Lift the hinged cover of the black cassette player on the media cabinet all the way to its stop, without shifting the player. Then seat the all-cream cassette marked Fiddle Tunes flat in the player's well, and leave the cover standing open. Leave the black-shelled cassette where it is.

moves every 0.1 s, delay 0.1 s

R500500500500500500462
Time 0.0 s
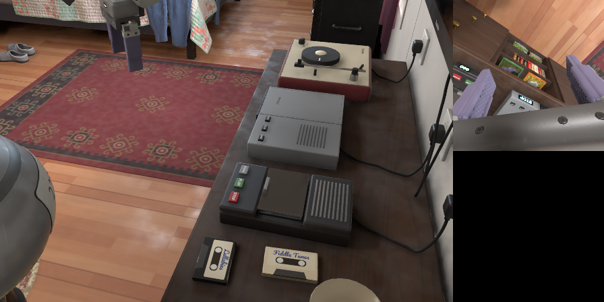C536 R443592452500600500451500587094e423466405

R506503496500502499500
R516508490500505498500
R529514482500510497500
R541520475501514496500
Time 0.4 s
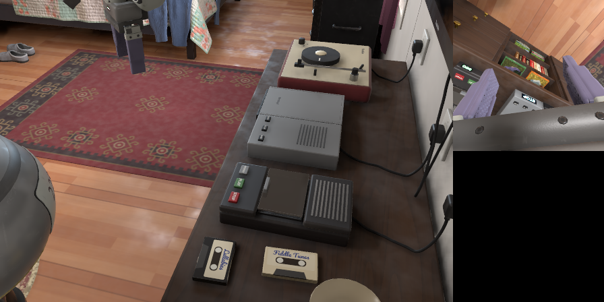C536 R446594450501600500454501589075e423466405

R548525471501516495500
R552527468501517494500
R553529467500518493500
R554530467500519493500
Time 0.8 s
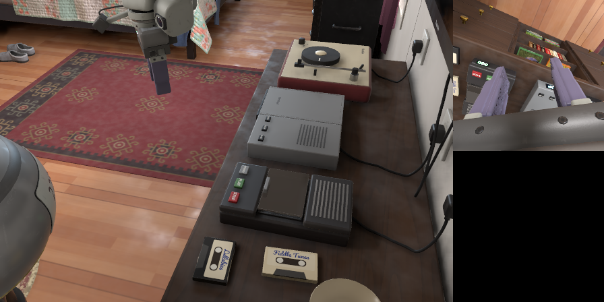C536 R463603440507600500472502596056e430471407

R553531468501518493500
R553531468501518493500
R552532468501518493500
R551534468500519493500
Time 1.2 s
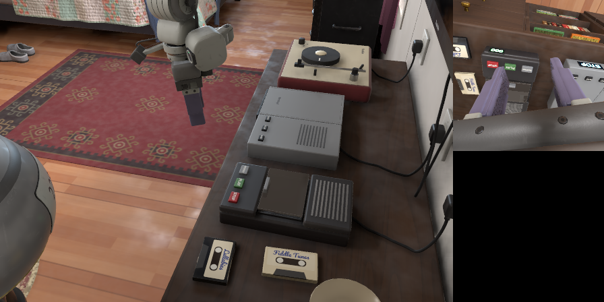C536 R482614429514599499495502600056e440479409

R549535470500518493500
R546534472501517494500
R538530476501514494500
R529525482501511495500
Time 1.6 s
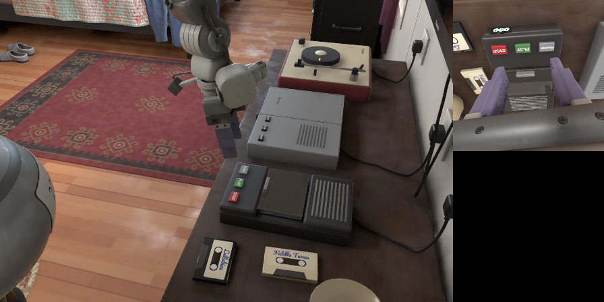C536 R500627418521598495517501599056e451491411

R519517489500507496500
R510508495500504498500
hold
hold
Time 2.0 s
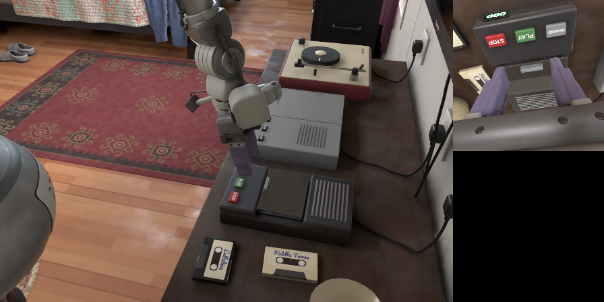C536 R506632414524597494525500597056e456499411

hold
R509506498
R518513495
R524519492500501500500
R524520493
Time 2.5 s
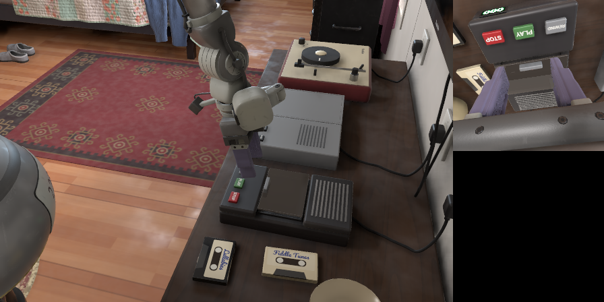C536 R509634413524597494525500597056e458501410

R520519494
R515517496
R510514497
R505510498
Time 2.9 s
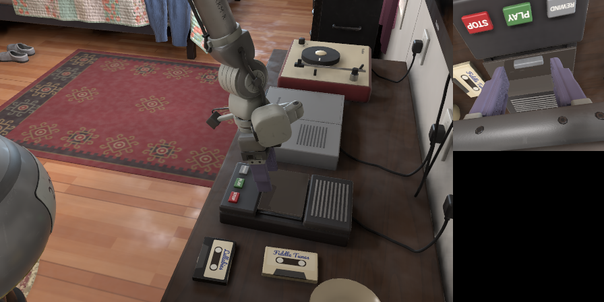C536 R517641411523597493526500596056e464510408

hold
hold
R500500500500501500500
R500500500500501500480
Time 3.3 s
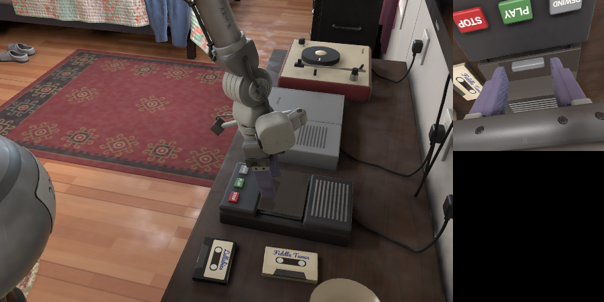C536 R518644411524597493526500596056e465512408

hold
hold
hold
hold
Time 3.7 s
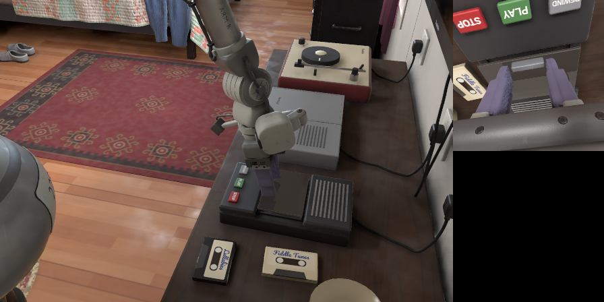C536 R518644411524597493527500596040e465512408

R499499500500500500494
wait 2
R500494499500500500507
R502488499
R505480498
R508475497
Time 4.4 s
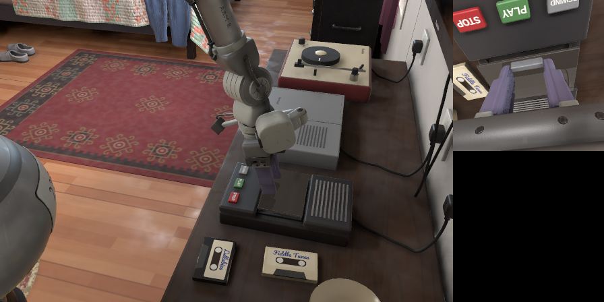C536 R518643411523597493527500596040e465511407

R511475496
R514475495
R517478495
R520480494
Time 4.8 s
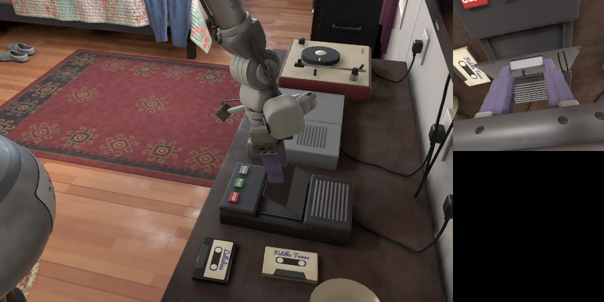C536 R522634410523597494526500596040e465505404

R522483493
R524485492
R525489492
R526492492
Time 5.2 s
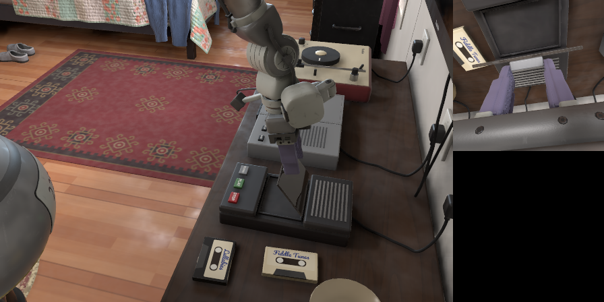C536 R529628408523597493526500596040e466503400

R526496492
R526499492
R523502492
R518503494
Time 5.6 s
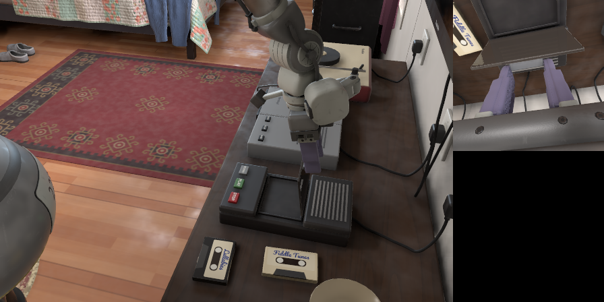C536 R538625406523597493526500596040e469506396

R513504495
R508503497500501499510
R504502498500501499507
hold
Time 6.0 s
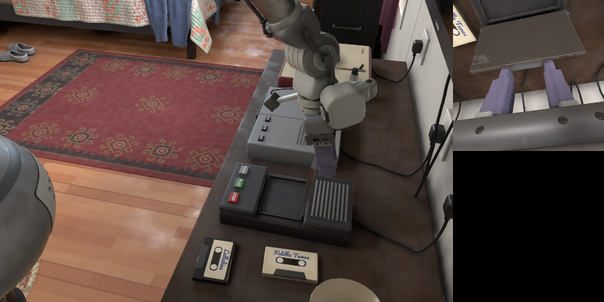C536 R544626404523597494526500596040e472510394

hold
R501501499500500500500
R500500500
hold
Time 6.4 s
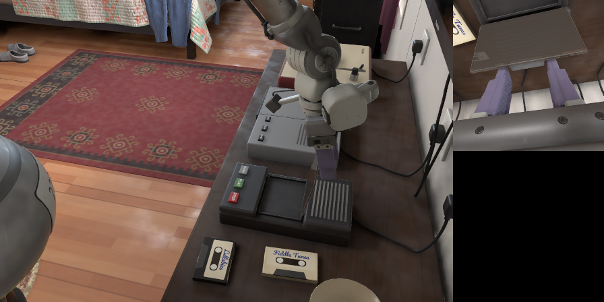C536 R544627404524597493527500596047e472510394

hold
R498490500500500500531
R495481498
R485472494501499502500e492471489
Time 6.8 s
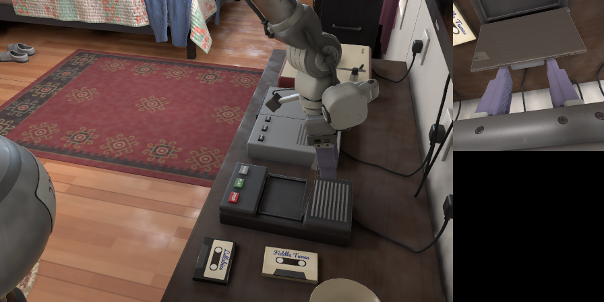C536 R544625404524597493527500596047e472510393

R473473487501499504500e490464483
R461483480501498506500
R454497474502497508500
R457515468502497509500
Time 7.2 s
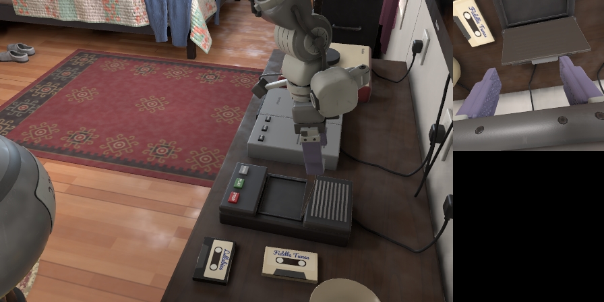C536 R534617398519598495525500597078e468498389

R466528464502497509500
R477539462502497508500
R485543463502497508500
R491542464502497507500
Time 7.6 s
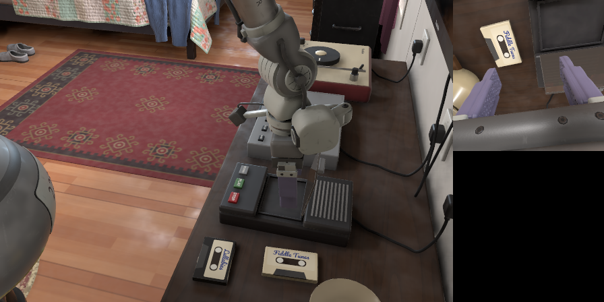C536 R523629384508600498521500598078e473500376

R493539468502498507500
R495532474501498505500
R496525480501499504500
R497515488
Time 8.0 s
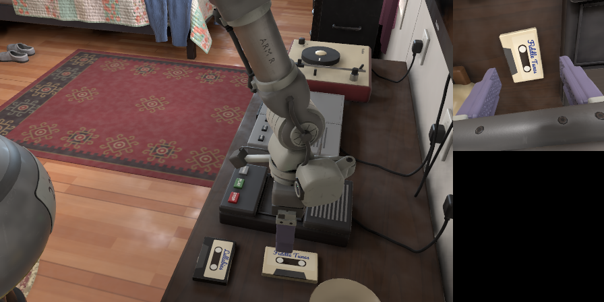C536 R521641375501600500518500598078e478508368

R499506494500500501500
hold
hold
hold
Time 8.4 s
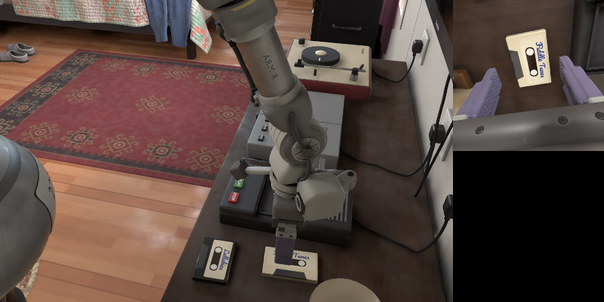C536 R520644373500600500518500598078e479512365

R504510499
R507520499
R509527499
R508527499
R505524499
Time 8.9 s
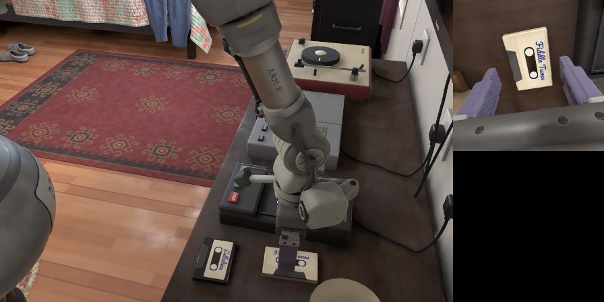C536 R523649372500600500518500598078e481517365

R503521499
R501516499
R501510500
R500506500
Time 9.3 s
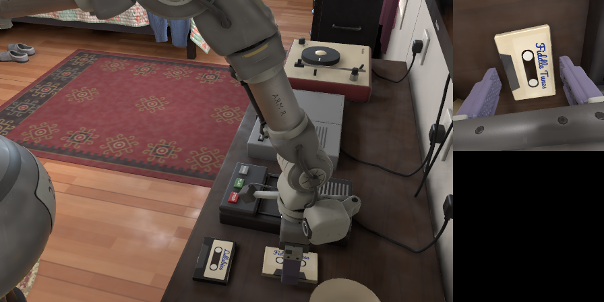C536 R524657372500600500518500598078e482525365

hold
hold
R500499500500500500482
hold
hold
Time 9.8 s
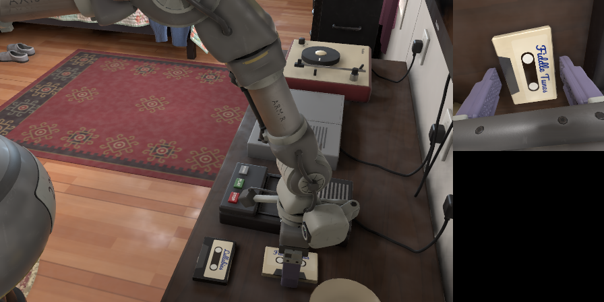C536 R524659372500600500518500598078e482527366

hold
hold
R499500500500500500494
hold
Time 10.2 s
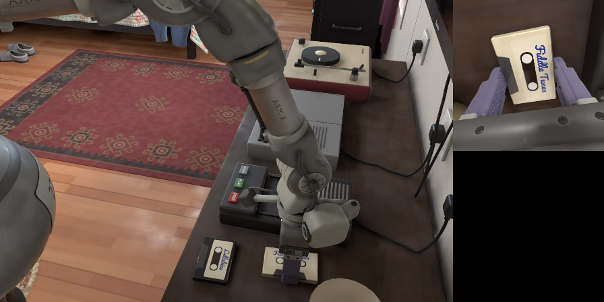C536 R524659372500600500518500598063e482527366

hold
hold
R500490500500498500507
R500481500500495500500
R500473500499488499500
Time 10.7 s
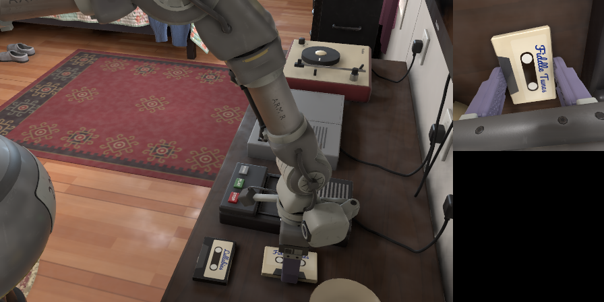C536 R524657372500600500517500599063e482526365

R498471501499482499500
R497471503499479499500
R494472506499478500500
R491474510499477500500
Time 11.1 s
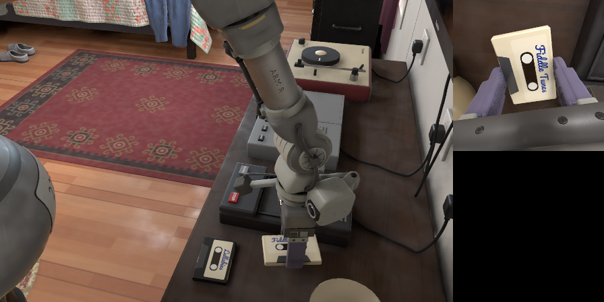C536 R524647373502600499496501600063e480517365

R488478513499477500500
R484483516499477500500
R482488518499477500500
R481492520498477499500
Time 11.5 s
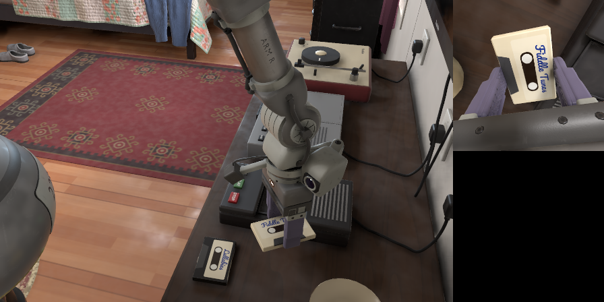C536 R519640377502600498467503594063e478508366

R481496521498477499500
R481498523499477499500
R483499524499478500500
R488500526499478500500
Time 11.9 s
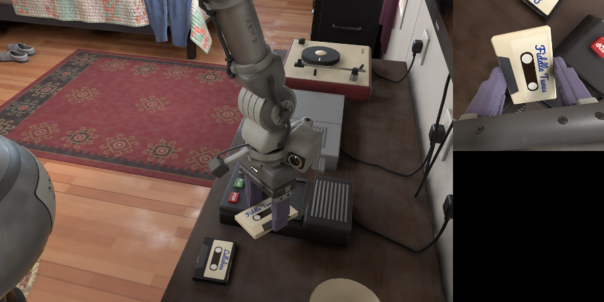C536 R512638385504600497442505581063e475504372

R494500528499478500500
R501501528499477499500
R507500527499477499500
R512500526499477499500
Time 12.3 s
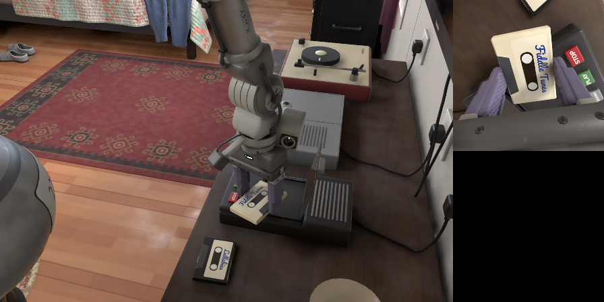C536 R510638395506600497421507561063e474504378

R516501525499477499500
R519501522499478499500
R521501521500479499500
R521500520500485499500
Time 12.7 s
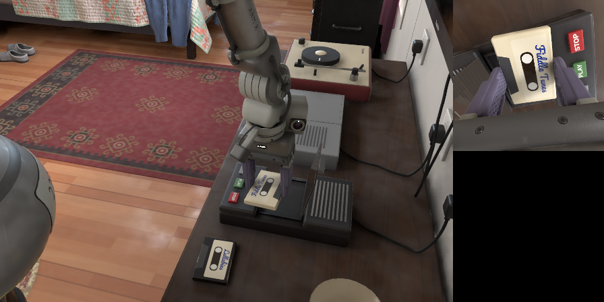C536 R516639404508600497407508537063e475507380

R520500519
R514500513
Re502506499
hold
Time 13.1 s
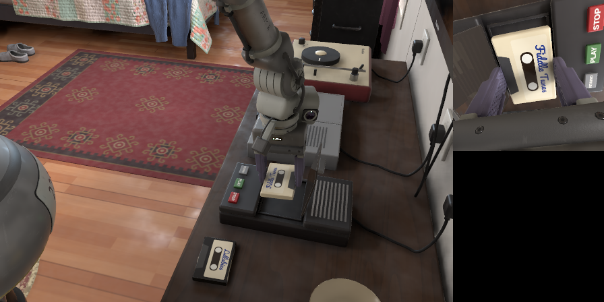C536 R522639410508600498404508527063e477512380

hold
R499500500500500500500
R500501500
R501506499
R503512499
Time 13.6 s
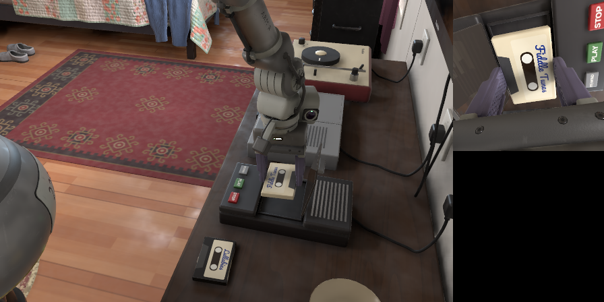C536 R523639410508600498404509527063e477513380

R504516499
R504517499
R502515499
R501512499
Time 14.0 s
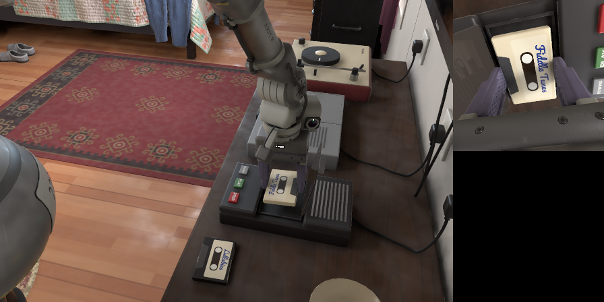C536 R524644409508600498404508527063e479518380

R500509500
R500506500500500500510
R500503500500500500503
R500501500
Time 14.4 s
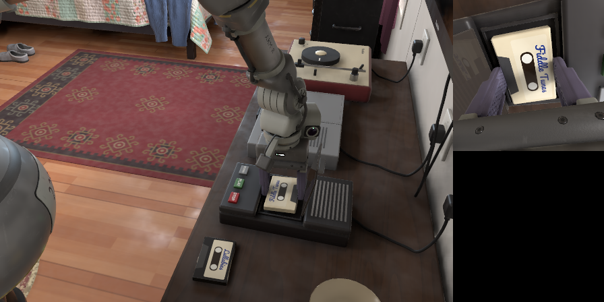C536 R524648409508600498404508527063e479521381

hold
hold
hold
hold
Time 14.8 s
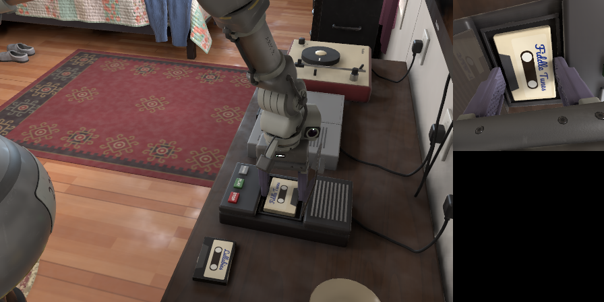C536 R524649409508600498404508527066e479522381

hold
R499492500
R499483500
R497471501
R494461500500500500528
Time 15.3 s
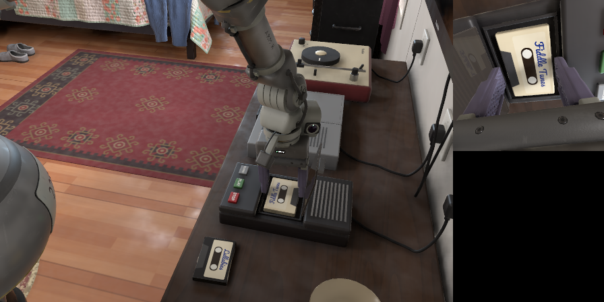C536 R524645409508600498404509527066e479519380

R489453499
R483449498
R478451497
R476455496
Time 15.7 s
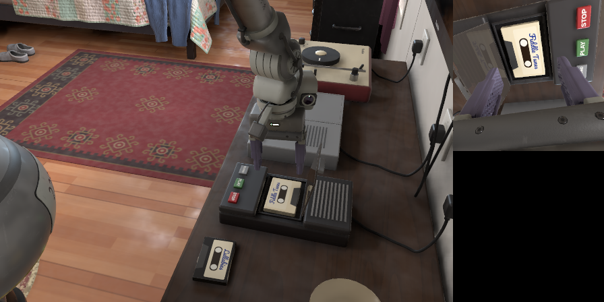C536 R520629409509600498404509527083e475505379

R478463496
R482471496
R488483498
hold
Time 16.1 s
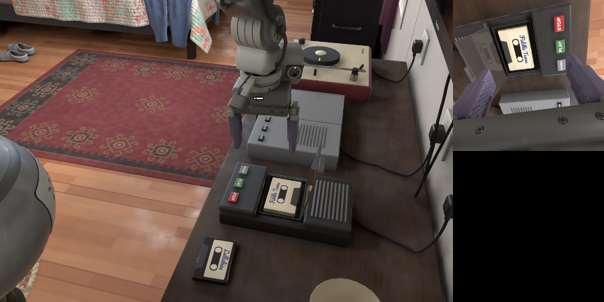C536 R512616408509600498404509527094e468491377

hold
hold
hold
hold
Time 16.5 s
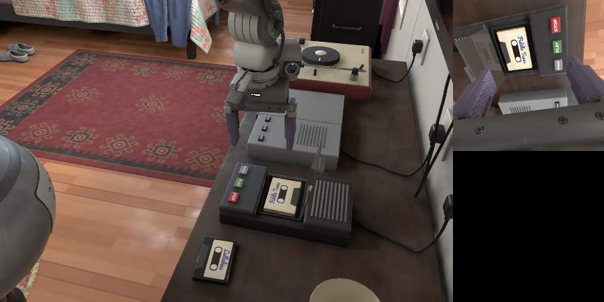C536 R512615408508600498404509527094e467489376

hold
hold
hold
hold
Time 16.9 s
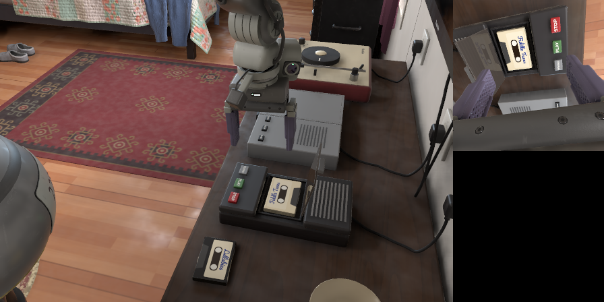C536 R512615408508600498404509527094e467489376

hold
hold
hold
hold
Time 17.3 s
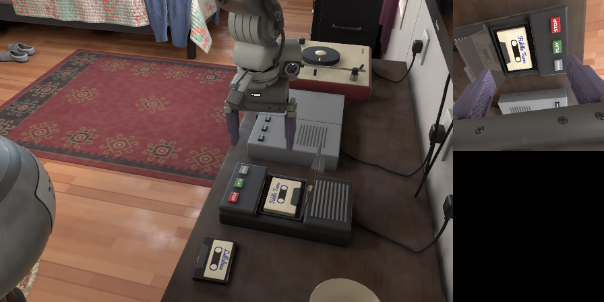C536 R512615408508600498404509527094e467489376

done
